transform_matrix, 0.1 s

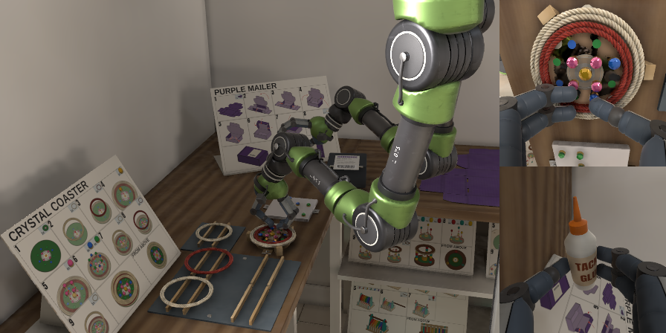R 579 -382 932, 90 38 -21, 18 12 98, 26, tips 0 -22 145, 12 21 146, -12 22 146. L 481 -44 812, -10 1 -99, 99 -6 -10, 12, tips 0 15 130, 12 -14 130, -12 -14 130. Base. Camera -30 1235 1546, 38 -84 -38, -92 -39 -5
right matrix: -0.394 0.176 0.902 0.579 0.918 0.124 0.377 -0.382 -0.045 0.977 -0.211 0.932; gripper: 0.026; thumb: 0.000 -0.022 0.145; index: 0.012 0.021 0.146; middle: -0.012 0.022 0.146
left matrix: 0.056 0.993 -0.104 0.481 0.998 -0.056 0.007 -0.044 0.001 -0.104 -0.995 0.812; gripper: 0.012; thumb: 0.000 0.015 0.130; index: 0.012 -0.014 0.130; middle: -0.012 -0.014 0.130
base: 0.000 0.000 0.000

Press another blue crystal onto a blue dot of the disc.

right matrix: -0.394 0.176 0.902 0.579 0.918 0.124 0.377 -0.382 -0.046 0.977 -0.210 0.932; gripper: 0.011; thumb: 0.000 -0.014 0.143; index: 0.012 0.016 0.145; middle: -0.012 0.014 0.144
left matrix: 0.056 0.995 -0.087 0.482 0.998 -0.056 0.001 -0.078 -0.004 -0.087 -0.996 0.824; gripper: 0.014; thumb: 0.000 0.017 0.131
